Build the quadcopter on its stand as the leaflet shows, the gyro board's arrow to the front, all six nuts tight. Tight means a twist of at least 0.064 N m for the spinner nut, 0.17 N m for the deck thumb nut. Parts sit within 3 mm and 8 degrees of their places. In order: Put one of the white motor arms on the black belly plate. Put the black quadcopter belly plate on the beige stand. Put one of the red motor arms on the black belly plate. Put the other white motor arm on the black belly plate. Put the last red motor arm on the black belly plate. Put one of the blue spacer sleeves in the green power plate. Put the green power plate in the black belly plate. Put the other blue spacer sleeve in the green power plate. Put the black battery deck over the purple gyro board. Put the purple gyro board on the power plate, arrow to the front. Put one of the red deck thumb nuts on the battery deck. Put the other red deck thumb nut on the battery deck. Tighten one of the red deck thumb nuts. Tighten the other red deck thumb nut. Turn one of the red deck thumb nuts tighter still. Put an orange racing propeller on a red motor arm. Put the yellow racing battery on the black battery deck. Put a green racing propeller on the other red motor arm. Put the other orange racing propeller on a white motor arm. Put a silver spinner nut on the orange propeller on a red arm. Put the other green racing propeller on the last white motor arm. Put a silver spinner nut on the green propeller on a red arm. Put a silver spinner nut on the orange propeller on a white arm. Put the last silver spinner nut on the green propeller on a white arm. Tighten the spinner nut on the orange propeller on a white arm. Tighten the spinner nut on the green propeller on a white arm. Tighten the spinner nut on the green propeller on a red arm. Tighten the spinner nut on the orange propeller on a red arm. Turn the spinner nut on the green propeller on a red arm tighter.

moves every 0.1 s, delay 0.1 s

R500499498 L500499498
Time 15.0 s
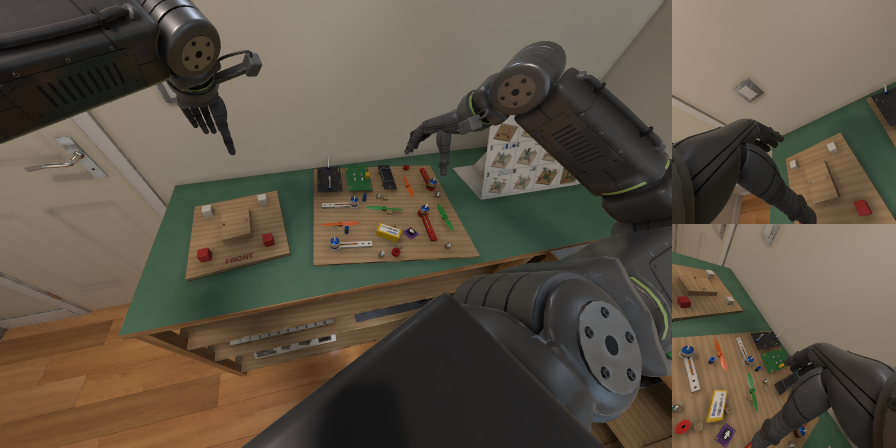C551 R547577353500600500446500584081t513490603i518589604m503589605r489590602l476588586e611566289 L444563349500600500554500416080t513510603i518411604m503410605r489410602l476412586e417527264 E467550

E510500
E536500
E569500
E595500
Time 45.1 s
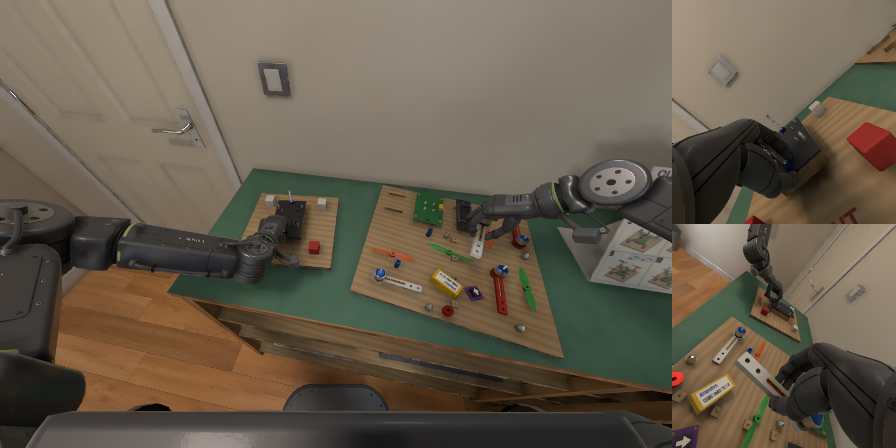C551 R579604322497600501413496550014t513526604i519553604m506553605r492536547l482535543e627557243 L462633345501591542492542410013t513474604i520448605m506448605r491464547l482465543e394566289 E500550

L498500499500512500500
hold
L500500499500497500500e504500504
L500500499500488500500e512503511
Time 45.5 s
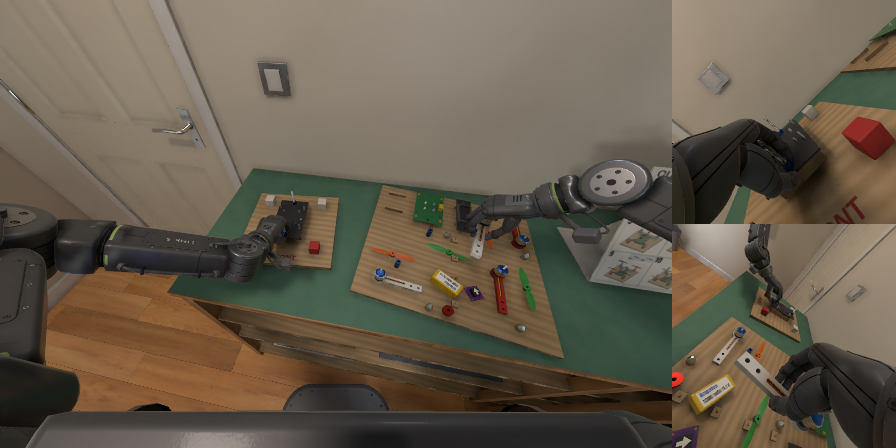C551 R579604322497600501413496550014t513526604i519553604m506553605r492536547l482535543e628557243 L462633345506591541481542411013t514474604i520448605m506448605r491464547l482465543e392566287 E500550

L501500499500483500500
L501500499501488500500
L500500498501499500500
Rt500511496i500496499 L498501498501506500500t501488497i499506499m499506497
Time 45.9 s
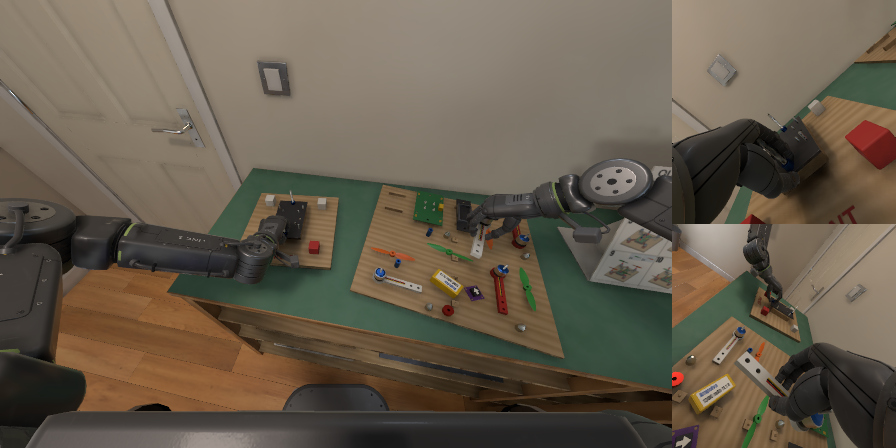C551 R579604322497600501413496550014t513526604i519553604m506553605r492536547l482535543e627557243 L462633345499591542495542409013t513474604i520448605m506448605r491464547l482465543e395567290 E500550

L498501498500507500500
hold
hold
hold
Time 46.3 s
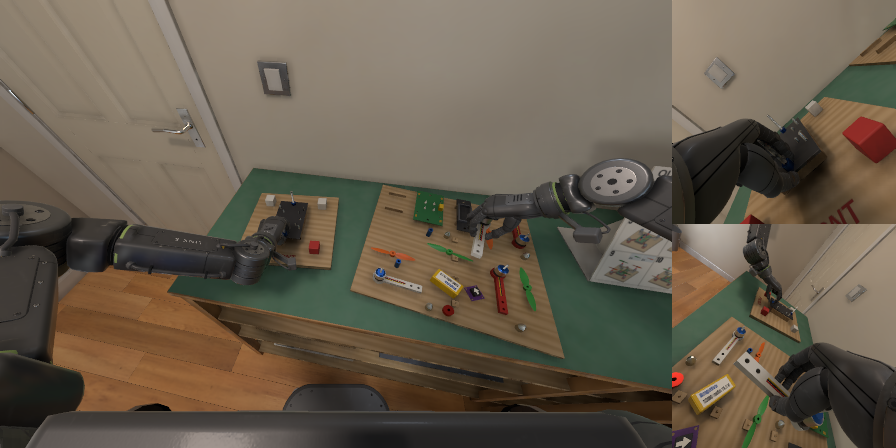C551 R579604322497600501413496550014t513527604i520553605m506553605r492536547l482535543e628557243 L462634344502591542489542410013t513473604i520448605m505448605r491464547l482465543e394566289 E500550

L499500500
L499501500t500491497i499505498m500505497
Lt500497499i500502499m500502499
Lt500501500i500499500m500499500
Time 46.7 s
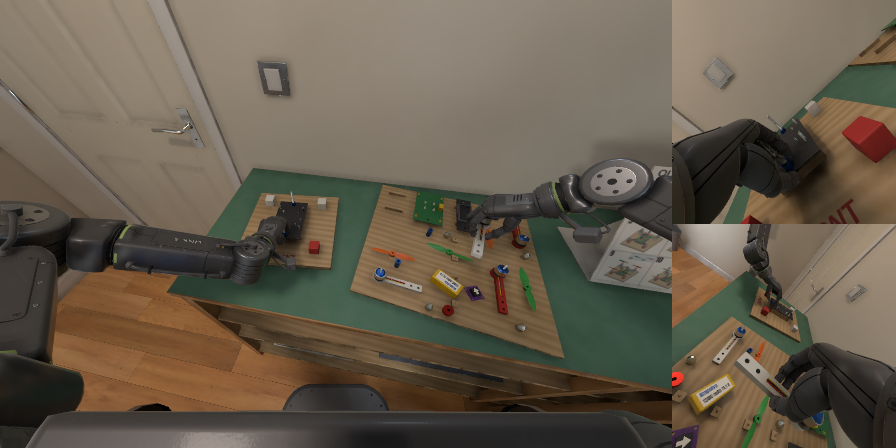C551 R579604322497600501413496550014t513527604i520553605m506553605r492536547l482535543e627557243 L462634345502591542489541410013t513474604i520448605m505448605r491464547l482465543e394567289 E500550

Lt500501500i500498500m500499500
Lt500502500i500498500m500498500
Lt500502500i500498500m500498500
Lt500506500i500494500m500494500r500501501l500501501
Lt500507500i500493500m500492500r500501504l500500502
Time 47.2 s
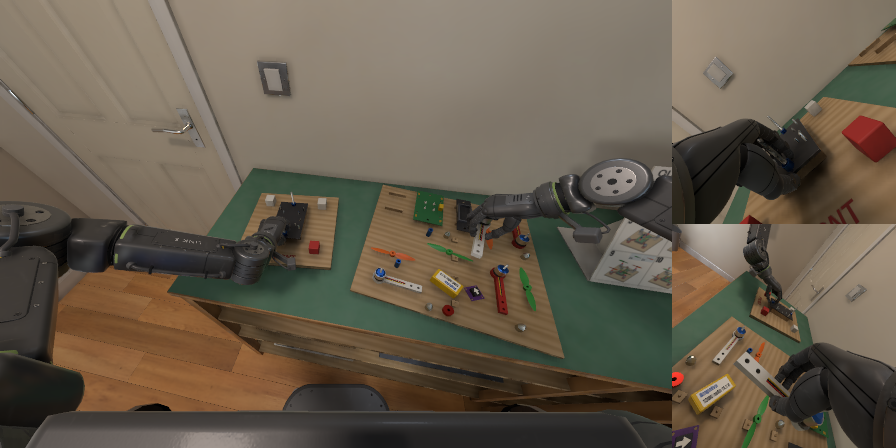C551 R579604322497600501413496550014t513527604i520553605m506553605r492536547l482535543e627557243 L462634345502591542489542410019t513477604i520445605m505445605r491464547l482465543e394567289 E500550

Lm501494500r500501503l500501503
Lr500501506l501502503
R498499500 L500499499t500501500l501502504
R491499503500501500500 L500491499
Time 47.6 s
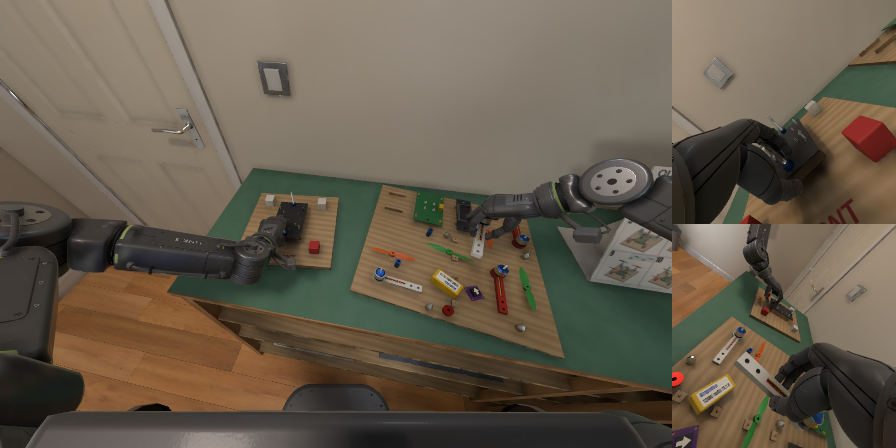C551 R579604322497600501413496550014t513527604i520553605m506553605r492536547l482535543e627557243 L462634345502591542489542410032t513483604i520439605m505438605r491466552l482467547e394567289 E500550

R481500508500502500500t502511496 L499480499r500500502l500500503e497486499
R467500516501503499500 L499465499e495478497
R455501523501504499500 L498454499e492473494
R446501527501505499500 L496445498499500500500e487468488
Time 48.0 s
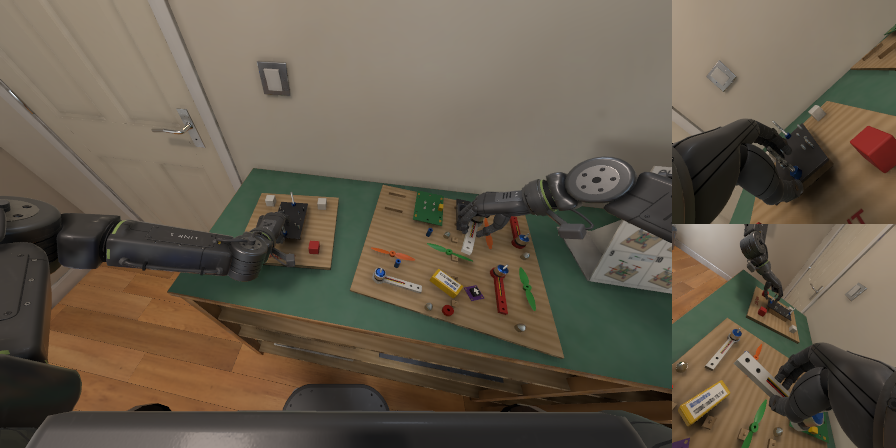C551 R571605327497600501415497552014t513527604i520553605m506553605r492536547l482535543e625554252 L462627345502591542489542410032t513483604i520438605m506438605r491466555l482467550e392561288 E500550

R441501528501506499500 L491443495498502501500e482466481
R440500529502506500500 L476454488494506502500e471471464
R440500529502506500500 L460470480489510503500e461478446
R440501529502506500500 L448484474485513503500e459494433
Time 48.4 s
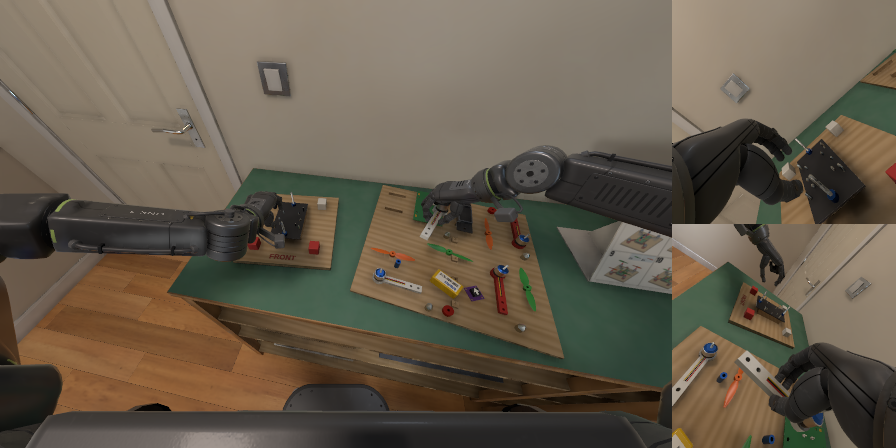C551 R552605337499600502418498558014t514527603i520553605m506553605r492536547l482535543e617547270 L457609342502593538485537409032t513483604i520438605m506438605r491466555l482467550e383551276 E500550

R439501529502506499500 L444490471484515503500e462507427
R440501529502506499500 L443492471484516503500e469516428
R441501530502506499500 L444493472485516503500
R442501530502506500500 L446494473485515503500
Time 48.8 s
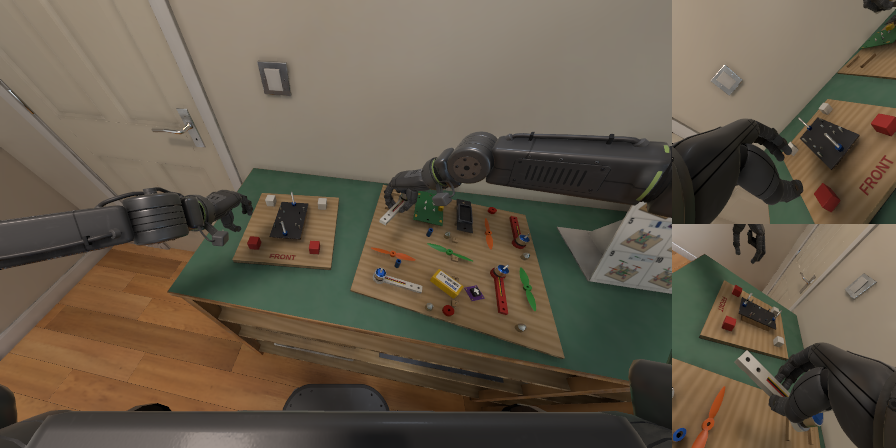C551 R532606348500600503423498563014t514527603i520553605m506553605r492536547l482535543e603541288 L438606332503598519467519407032t513483604i520438605m506438605r491466555l482467550e372554251 E500550

R442501530502506500500 L450495474486514503500
R442501530502506500500t500510497i499495499m499494497 L460495478488512502500
R441501530502506500500e439499531 L471496483491509502500
R441501530502506499500 L483498490494506501500
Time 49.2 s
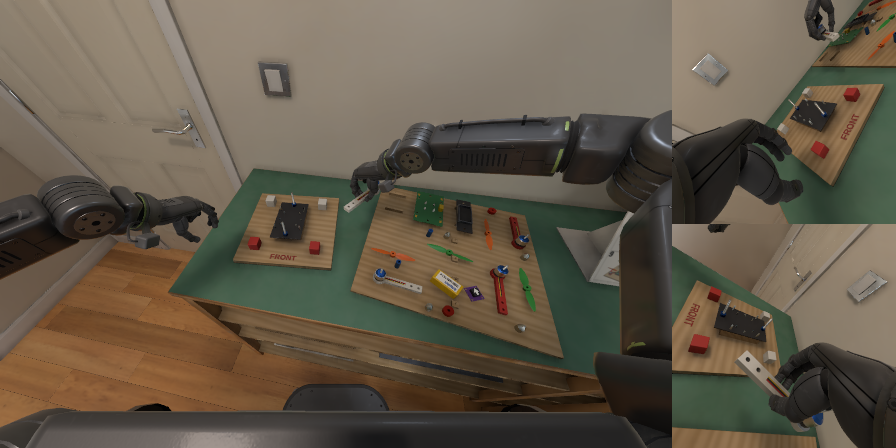C551 R509607360501600504428498569014t513527604i520553605m505553605r492536547l482535543e584541300 L421604323501600503452503412032t513483604i520438605m506438605r491466555l482467550e370559238 E500550

R442502530502506499500 L492499495
R444506529503506499500
R447514528503506500500
R457528522502505500500
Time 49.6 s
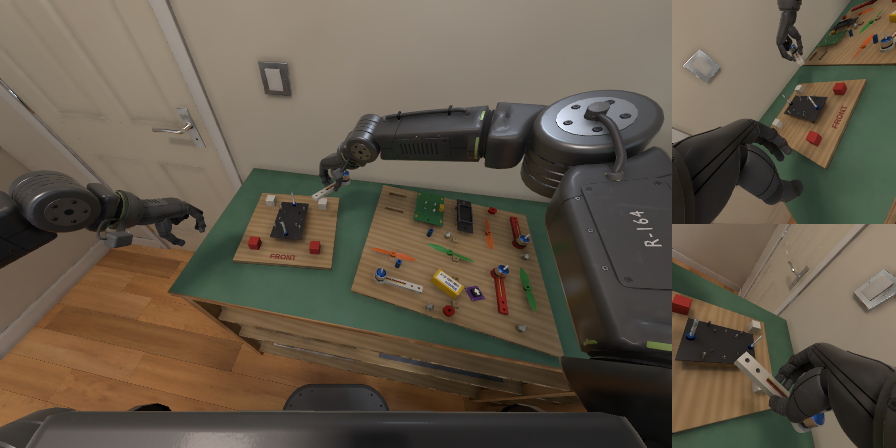C551 R492608369503600505432499573014t513527604i520553605m505553604r492536547l482535543e562545307 L419604322501600500449500414032t513483604i520438605m506438605r491466555l482467550e370559237 E500550

R469539516502504500500e455533506
R483539509e469528503
R493532504e480521502
R499521500
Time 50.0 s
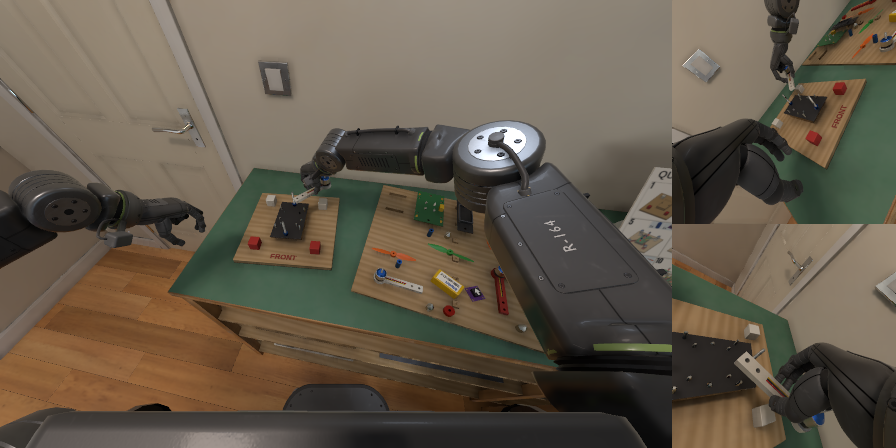C551 R481621375504600505435498576014t513527604i520553605m505553604r492536547l482535543e550554309 L419604322501600500449500414032t513483604i520438605m506438605r491466555l482467550e370559237 E500550

R501511499
R502505499
R501503499
R501503499
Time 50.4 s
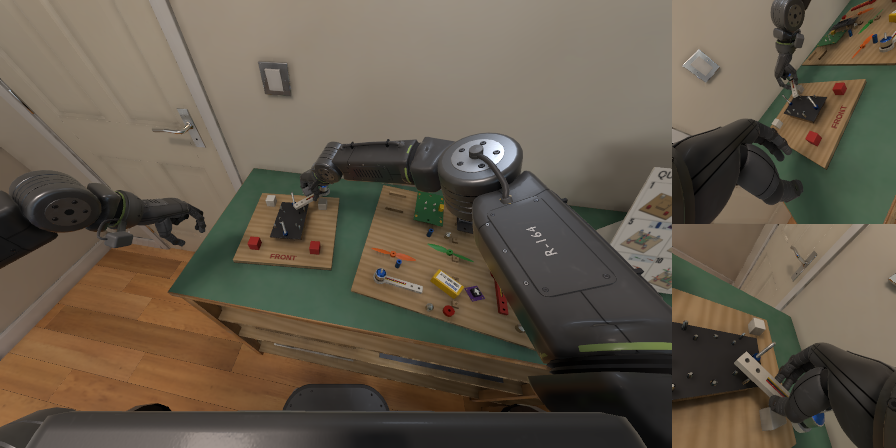C551 R481625375503600506435498576014t513527604i520553605m505553604r492536547l482535543e549556309 L419604322501600500449500414032t513483604i520438605m506438605r491466555l482467550e370559237 E500550

R501502499
R501501499
R501501498
R501501498
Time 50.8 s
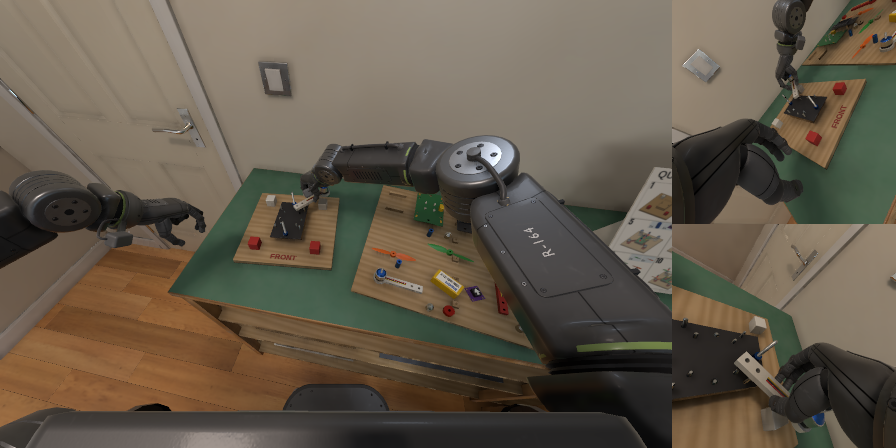C551 R481626375503600506435497576014t513527604i520553605m505553604r492536547l482535543e549557309 L419604322501600500449500414032t513483604i520438605m506438605r491466555l482467550e370559237 E500550

hold
hold
hold
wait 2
Rt499511497m500495498
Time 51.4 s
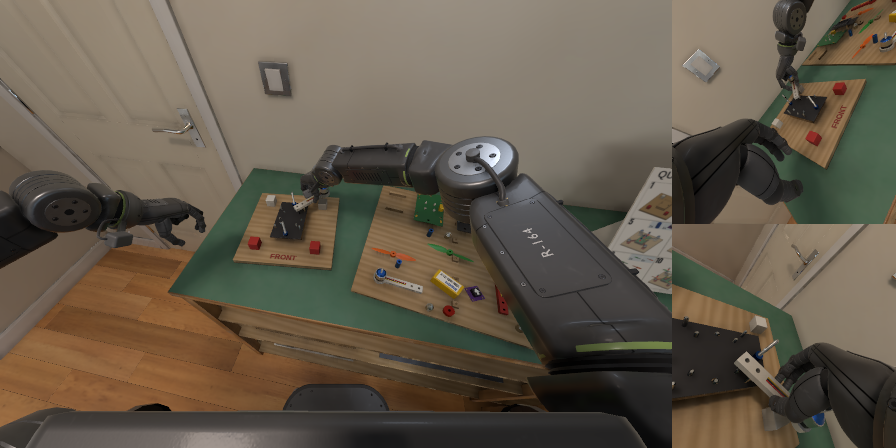C551 R481627375503600506435497576014t513527604i520553605m505553604r492536547l482535543e549557309 L419604322501600500449500414032t513483604i520438605m506438605r491466555l482467550e370559237 E500550

hold
hold
hold
hold
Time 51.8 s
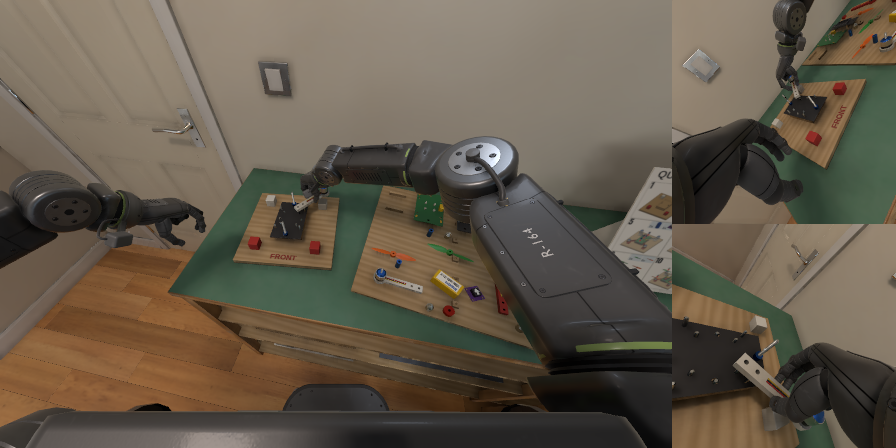C551 R481627375503600506435497576014t512527604i520553605m505553605r492536547l482535543e549557309 L419604322501600500449500414032t513483604i520438605m506438605r491466555l482467550e370559237 E500550

R502499498 L502499499
R503499498
hold
hold
hold
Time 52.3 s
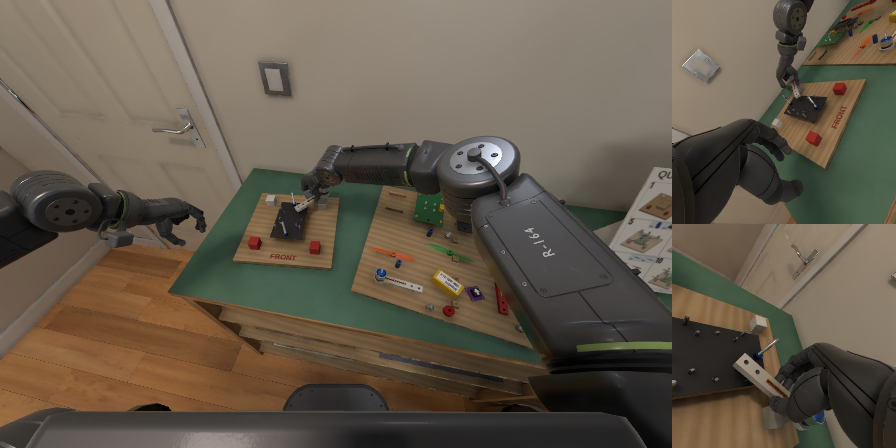C551 R481627375503600506435497576014t512527604i520553605m505553605r492536547l482535543e549557309 L419604322501600500449500414032t513483604i520438605m506438605r491466555l482467550e370559237 E500550

hold
R501500499500500501500
R502502499499500503500t502511497
R503504499499500504500
R503504499499501503500
R502504499
